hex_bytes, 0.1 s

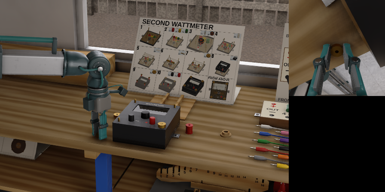R -139 685 1371, 0 100 0, 65 0 -76, 23. Base. Camera 702, 0 38 93, 100 -1 0

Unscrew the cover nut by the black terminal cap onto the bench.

800800800800800800A6F800800800
